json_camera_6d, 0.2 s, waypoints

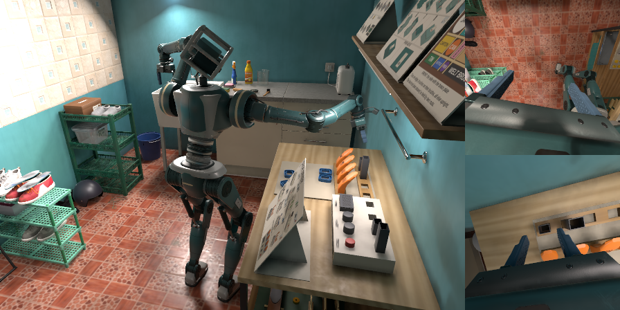R 689 -89 1697, 36 87 33, -25 43 -87, 57. L -410 -450 2050, 2 90 43, 87 19 -46, 110. Base. Camera 870, -3 -90 -43
{"right": {"position": [0.689, -0.089, 1.697], "rotation": [0.900, -0.234, -0.369, -0.246, 0.427, -0.870], "gripper": 0.057}, "left": {"position": [-0.410, -0.450, 2.050], "rotation": [0.494, -0.382, 0.781, 0.869, 0.193, -0.456], "gripper": 0.110}, "base": [0.000, 0.000, 0.000]}

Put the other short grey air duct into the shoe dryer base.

{"right": {"position": [0.691, -0.066, 1.710], "rotation": [0.901, -0.232, -0.367, -0.246, 0.425, -0.871], "gripper": 0.057}, "left": {"position": [-0.410, -0.450, 2.050], "rotation": [0.494, -0.382, 0.781, 0.869, 0.193, -0.455], "gripper": 0.110}, "base": [0.000, 0.000, 0.000]}
